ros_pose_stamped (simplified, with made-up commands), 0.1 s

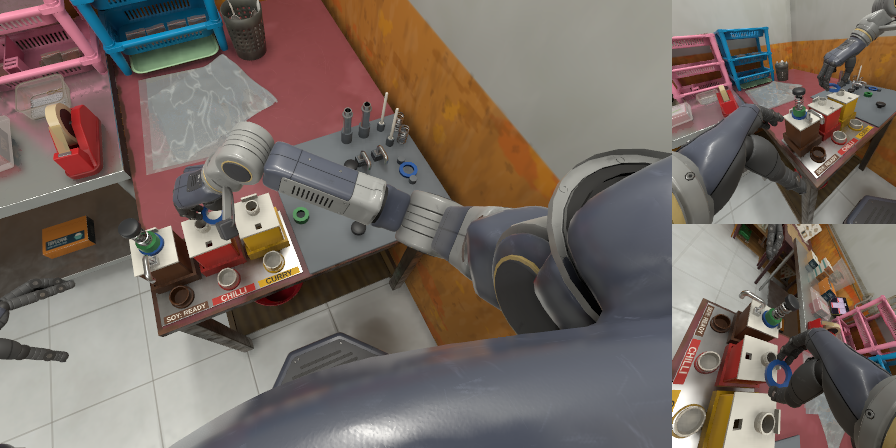R 466 98 187, 16 -1 -99, 35 94 4, 41, tips 15 13 124, 24 69 126, 6 70 125, -10 42 58, -22 41 53. L 349 374 191, 4 -61 -79, -92 28 -26, 96, tips 15 12 123, 21 -106 124, 4 -106 125, -13 -107 122, -28 -104 102. Base. Head -22 64. Camera 90 -21 763, 40 -16 -90, -37 -93 0
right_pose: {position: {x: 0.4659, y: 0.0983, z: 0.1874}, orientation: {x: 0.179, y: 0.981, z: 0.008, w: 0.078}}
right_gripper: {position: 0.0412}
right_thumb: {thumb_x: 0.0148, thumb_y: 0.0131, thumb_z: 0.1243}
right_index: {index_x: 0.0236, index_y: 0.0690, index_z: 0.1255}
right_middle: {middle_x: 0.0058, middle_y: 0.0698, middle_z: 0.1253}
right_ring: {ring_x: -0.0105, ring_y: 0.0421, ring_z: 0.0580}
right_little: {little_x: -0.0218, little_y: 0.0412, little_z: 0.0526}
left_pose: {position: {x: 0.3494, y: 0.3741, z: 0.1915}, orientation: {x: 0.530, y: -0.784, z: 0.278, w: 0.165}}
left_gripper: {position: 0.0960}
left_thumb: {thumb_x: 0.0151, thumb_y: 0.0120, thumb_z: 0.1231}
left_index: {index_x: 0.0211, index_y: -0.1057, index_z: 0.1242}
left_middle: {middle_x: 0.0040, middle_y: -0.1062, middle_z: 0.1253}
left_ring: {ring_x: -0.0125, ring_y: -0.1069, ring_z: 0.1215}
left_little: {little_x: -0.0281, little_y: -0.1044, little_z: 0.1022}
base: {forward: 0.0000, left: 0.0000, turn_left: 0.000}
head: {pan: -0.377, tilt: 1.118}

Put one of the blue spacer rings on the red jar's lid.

right_pose: {position: {x: 0.4711, y: 0.1268, z: 0.1793}, orientation: {x: 0.140, y: 0.987, z: 0.018, w: 0.082}}
right_gripper: {position: 0.0266}
right_thumb: {thumb_x: 0.0153, thumb_y: 0.0214, thumb_z: 0.1242}
right_index: {index_x: 0.0229, index_y: 0.0642, index_z: 0.1246}
right_middle: {middle_x: 0.0058, middle_y: 0.0658, middle_z: 0.1242}
right_ring: {ring_x: -0.0106, ring_y: 0.0422, ring_z: 0.0582}
right_little: {little_x: -0.0213, little_y: 0.0407, little_z: 0.0531}
base: {forward: 0.0000, left: 0.0002, turn_left: 0.000}
